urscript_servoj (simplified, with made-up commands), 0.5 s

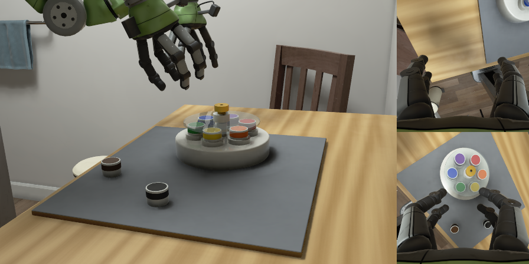R joints -31 -39 96 46 30 -97 92, 472 36 165, 32 20 -93, 82 -54 17, 60, tips 19 -38 147, 18 38 147, -18 38 147, -18 -38 147. L joints 28 -26 55 90 122 157 163, 396 319 142, 11 -12 -99, -28 -96 9, 126, tips 18 74 147, 18 -74 147, -18 -74 147, -18 74 147. Torso joints 789. Base. Camera 771 -701 311, -32 90 -30, 94 33 -3
right: servoj([-0.5373, -0.6852, 1.6807, 0.8055, 0.5166, -1.6933, 1.6044])
right: rq_move(134)
right: set_thumb([0.019, -0.038, 0.147])
right: set_index([0.018, 0.038, 0.147])
right: set_middle([-0.018, 0.038, 0.147])
right: set_ring([-0.018, -0.038, 0.147])
left: servoj([0.4834, -0.4544, 0.9666, 1.5624, 2.1260, 2.7479, 2.8429])
left: rq_move(0)
left: set_thumb([0.018, 0.074, 0.147])
left: set_index([0.018, -0.074, 0.147])
left: set_middle([-0.018, -0.074, 0.147])
left: set_ring([-0.018, 0.074, 0.147])
set_torso([0.789])
set_base([0.000, 0.000, 0.0000])

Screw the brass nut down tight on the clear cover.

halt
